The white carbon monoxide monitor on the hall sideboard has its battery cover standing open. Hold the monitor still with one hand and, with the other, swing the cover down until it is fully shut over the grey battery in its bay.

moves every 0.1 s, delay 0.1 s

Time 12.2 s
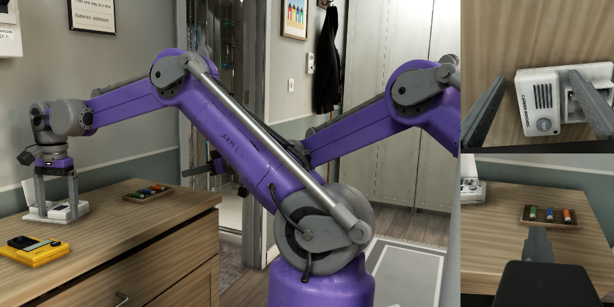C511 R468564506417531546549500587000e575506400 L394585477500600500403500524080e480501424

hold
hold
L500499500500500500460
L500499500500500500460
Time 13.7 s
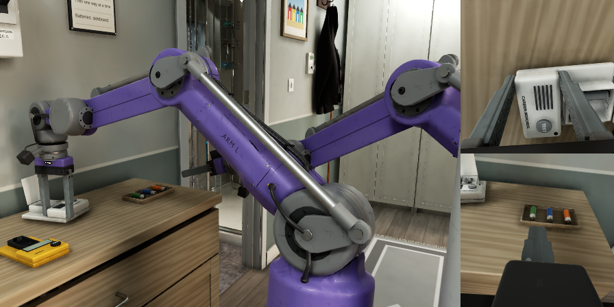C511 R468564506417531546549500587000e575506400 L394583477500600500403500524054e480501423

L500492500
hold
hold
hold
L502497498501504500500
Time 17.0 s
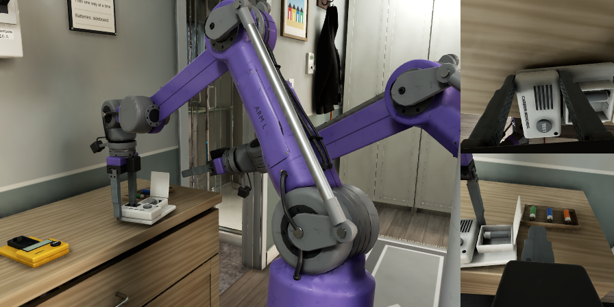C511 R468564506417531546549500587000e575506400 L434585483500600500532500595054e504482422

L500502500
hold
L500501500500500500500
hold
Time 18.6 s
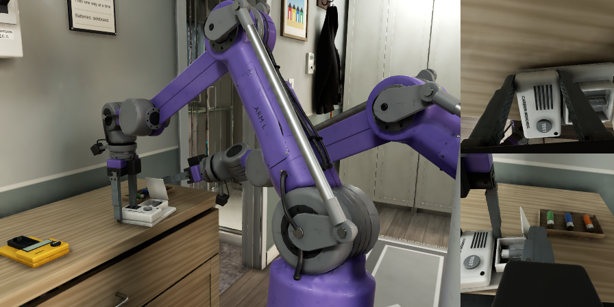C511 R453568499417531546549500587000e568511398 L434585483500600500532500595054e504482422

R492509484
R494512487
R495514489
R496514492
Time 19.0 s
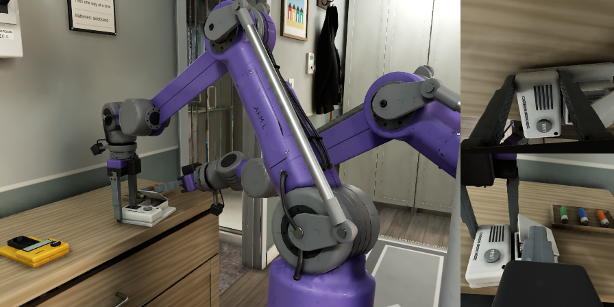C511 R451573493417531546549500587000e566511397 L434585483500600500532500595054e504482422

R497513494
R498510497
R498508498
R499506499
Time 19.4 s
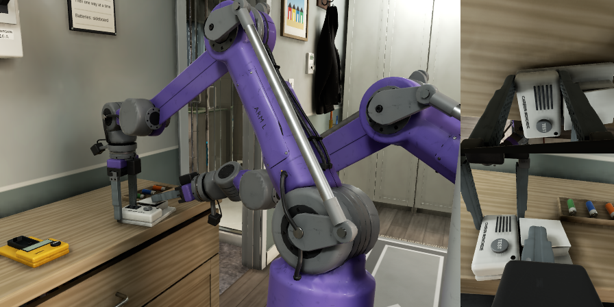C511 R450577491417531546549500587000e565513397 L434585483500600500532500595054e504482422

R500504499
R500503500
hold
R500501501
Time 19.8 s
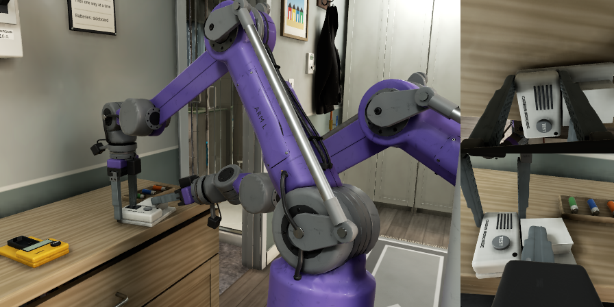C511 R450578491417531546549500587000e564513397 L434585483500600500532500595054e504482422

R500497501
R500492501
R500488500
R500492500
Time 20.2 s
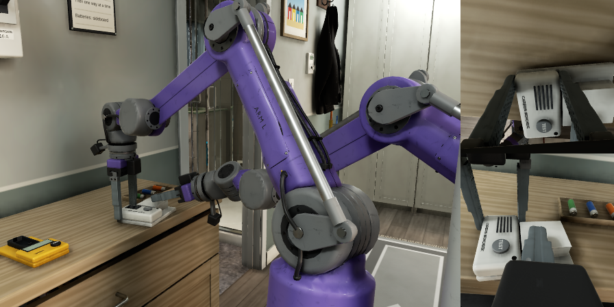C511 R450575491417531546549500587000e565511397 L434585483500600500532500595054e504482422

hold
hold
R505492499500500500540 L499496495500496500500
R512483498500500500540 L496492490500492500500
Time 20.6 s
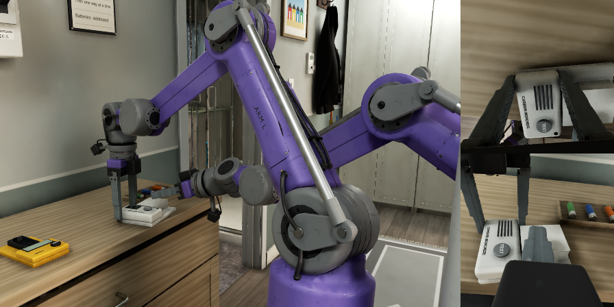C511 R450574491417531546549500587000e566510396 L433585483500600500530500595054e504482421

R520477498500500501540 L492485484500487500500
R525475499500500501540 L488482480500484499500
R529477502500500500540 L485487479500482499500
R532480505500500500536 L483495482500482500500
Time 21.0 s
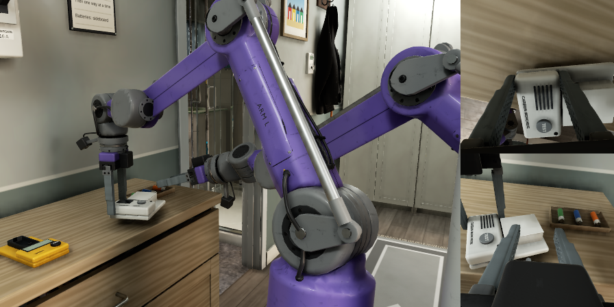C511 R461563491417531546549500587058e573500394 L429579475501600500507500600054e504480417

R533484506 L483500485500482500500
R533487508 L483500487500482500500
R528490507 L483500490499482500500
R523493506 L482499493499482500500
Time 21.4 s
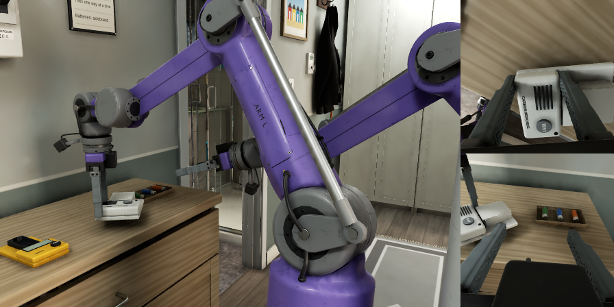C511 R475557494417531546549500587079e582493392 L421579469500600500480500598054e501481416

R515496504 L483500495500482500500
R509498503 L483500496501482500500
L484499498501482500500
L484499501500482500500
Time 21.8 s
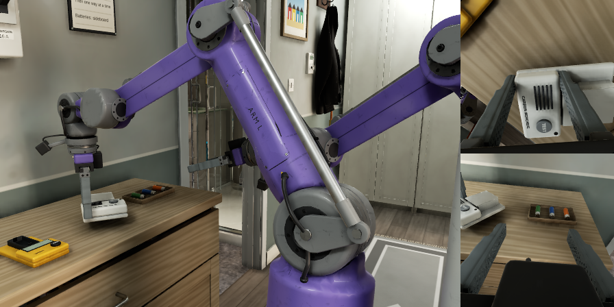C511 R480556495417531546549500587079e584492392 L414579467500600500453500588054e496483416

R500500500 L484500502500482500500
L484500503500482500500
L485499505500482500500
L486499506500482500500
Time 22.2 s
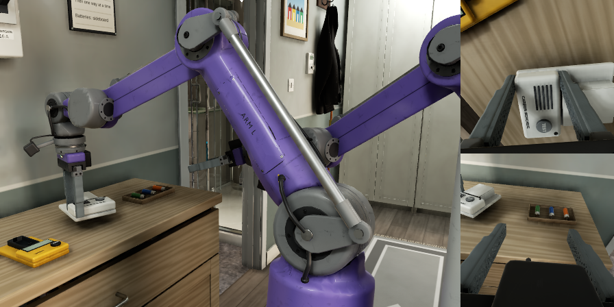C511 R480556495417531546549500587079e584492392 L407579468500600500431500572054e491487418

L485500507500482501500
L485500508501482501500
L486502510501482500500
L486504510500482500500
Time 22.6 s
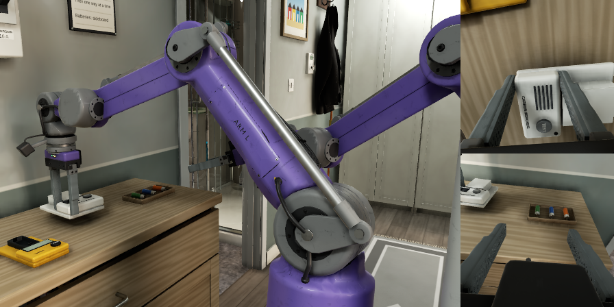C511 R480556495417531546549500587079e584492392 L400579472500600500413500550054e486492420

L486506512500483500500
L486508512501483500500
L490508509501487500500
L494508506500492500500
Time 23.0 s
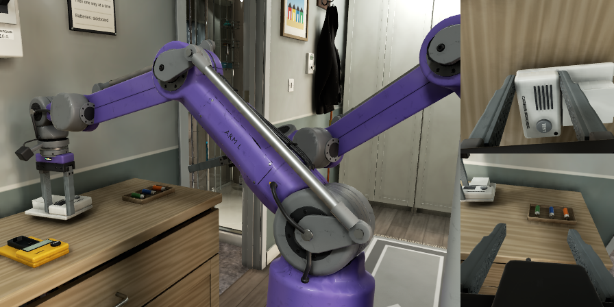C511 R479556496417531546549500587079e584492392 L394583476500600500404500527054e481500423

L498506503500496501500
L499505501
L500503500
L500502500
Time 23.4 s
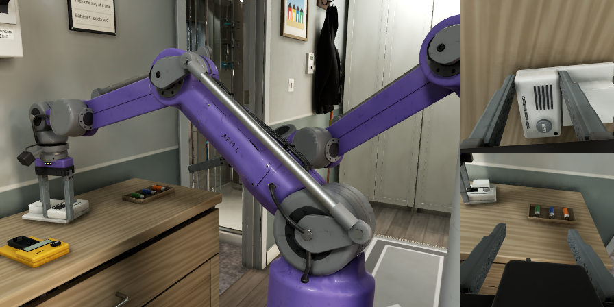C511 R480556495417531546549500587079e584492392 L394585477500600500403500524054e480501424

L500501500
hold
hold
L500501500500500500526
hold
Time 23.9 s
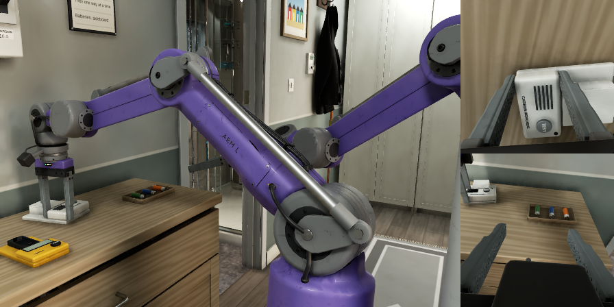C511 R480556495417531546549500587079e584492392 L394585477500600500403500524054e480501424

hold
L500500500
hold
hold
hold
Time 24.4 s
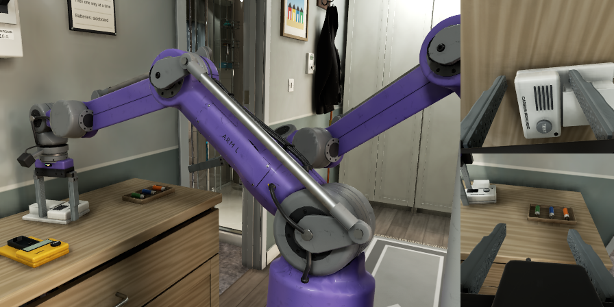C511 R480556495417531546549500587079e584492392 L394585477500600500403500524080e480501424

hold
L500497499
L500491498
L499482498
L499474498
L505466496
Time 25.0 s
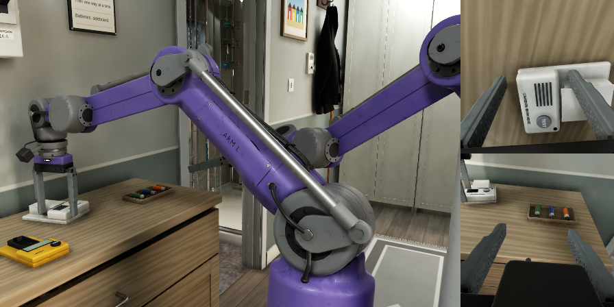C511 R480556495417531546549500587079e584492392 L393580476500600500403500524080e481499422

L515460491
L524460487
L530465484
L529474484
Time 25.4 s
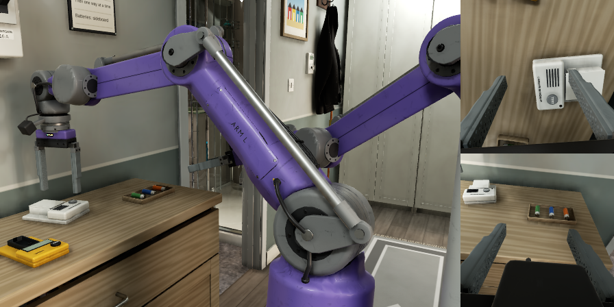C511 R480556495417531546549500587079e584492392 L401563472500600500403500524080e491487417

L523484488
L514492493
L506497497
hold
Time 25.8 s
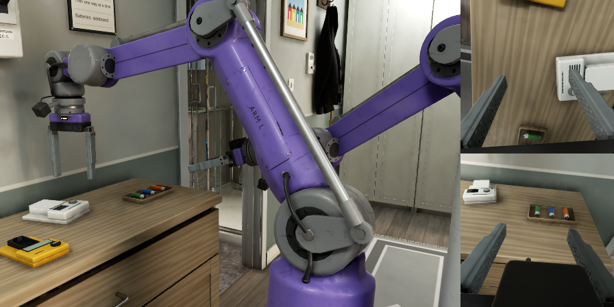C511 R480556495417531546549500587079e584492392 L410557468499600500403499524080e498481414

hold
hold
hold
hold
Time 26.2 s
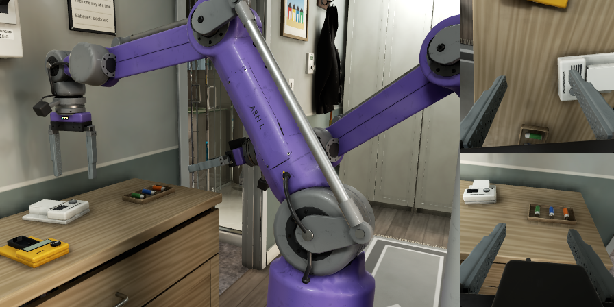C511 R480556495417531546549500587079e584492392 L410557468500600500403500524080e498481414

hold
hold
hold
hold
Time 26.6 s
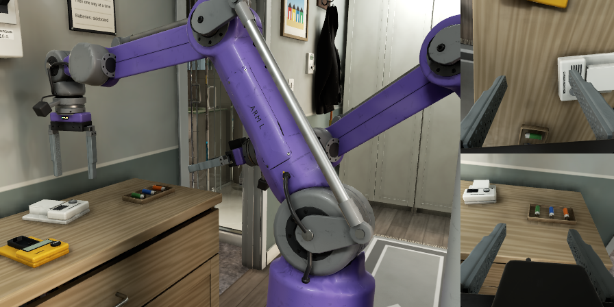C511 R480556495417531546549500587079e584492392 L410557468500600500403500524080e498481414

done
